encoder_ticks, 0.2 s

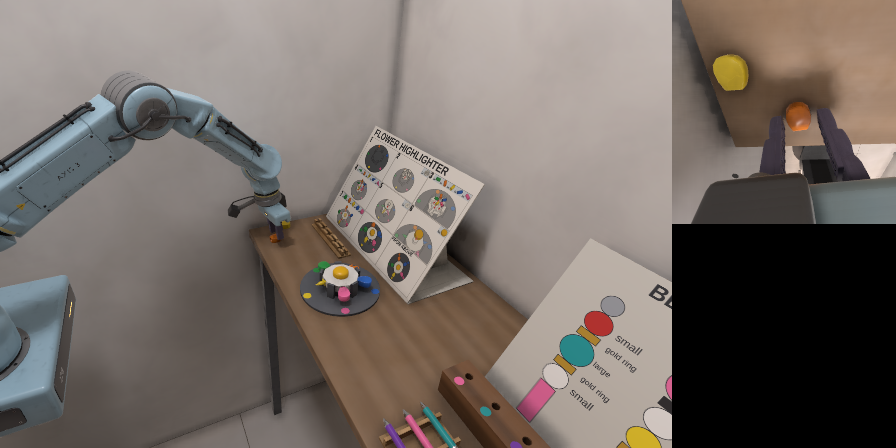R joints -17 56 8 77 -25 49 8, 660 234 30, 12 2 -99, 16 -99 0, 31. Torso joints 501. Base. Camera 403 -667 596, 38 77 -51, 90 -43 3
1851,2683,2140,2921,1761,2601,2143,31,501,0,0,2048

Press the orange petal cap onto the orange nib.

1851,2691,2139,2921,1762,2592,2147,31,501,0,0,2048
